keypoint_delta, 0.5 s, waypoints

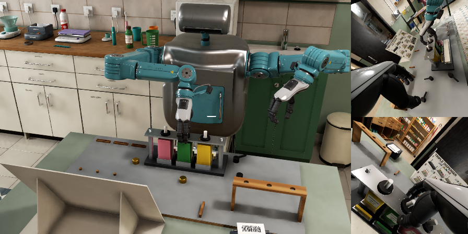R 33 685 1161, 1 100 0, -25 0 -97, 52, tips 15 12 124, 24 79 125, 6 79 126. L 358 580 1103, 0 100 0, 86 0 51, 43, tips 15 -18 124, 24 -76 125, 6 -76 125. Base. Camera 834, 0 46 89, 100 0 0

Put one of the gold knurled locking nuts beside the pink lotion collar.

R496480500502501512498501490t500495500i500507500m500506500 L500500500496500498503500502t500500500i500500500m500500500
